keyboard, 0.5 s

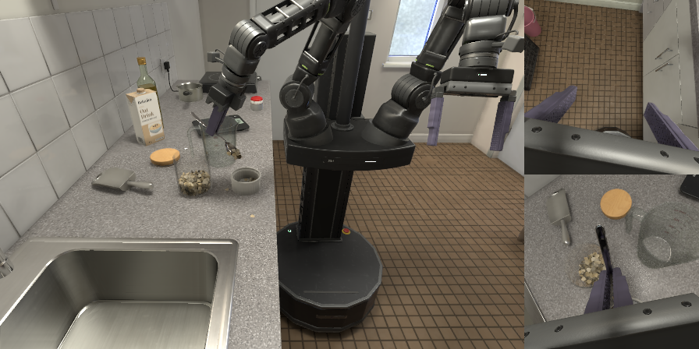R -136 325 754, -41 89 19, 41 0 91, 8. L 416 262 544, -8 91 -41, -98 0 18, 110. Camera 506, 0 53 85, 100 0 0

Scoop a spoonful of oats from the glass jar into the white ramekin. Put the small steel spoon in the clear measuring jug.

R> d37 f25 s2 i9 j21 x8 L> d1
